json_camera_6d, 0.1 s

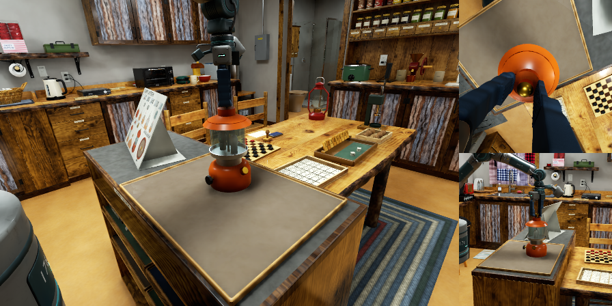R -11 -152 696, 5 93 36, 3 -37 93, 36. Camera 388, -5 -93 -37
{"arm": {"position": [-0.011, -0.152, 0.696], "rotation": [-0.998, 0.040, 0.047, 0.030, -0.366, 0.930], "gripper": 0.036}}

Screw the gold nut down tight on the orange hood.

{"arm": {"position": [-0.019, -0.151, 0.694], "rotation": [-0.899, 0.203, -0.389, -0.436, -0.314, 0.843], "gripper": 0.036}}
